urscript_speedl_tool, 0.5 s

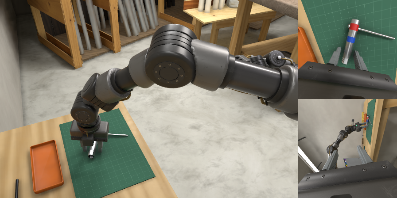R 262 503 795, -85 -14 -51, -17 99 1, 60. L -192 652 568, -8 99 14, 100 8 0, 40. Camera 668, 0 61 79, 100 0 0

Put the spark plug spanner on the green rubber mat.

speedl(in_tool([0.000, 0.000, 0.000, 0.00, 0.00, 0.00]), a=5) # right
rq_move(115) # right
speedl(in_tool([0.012, -0.006, -0.126, 0.00, 0.00, 0.00]), a=5) # left
rq_move(94) # left
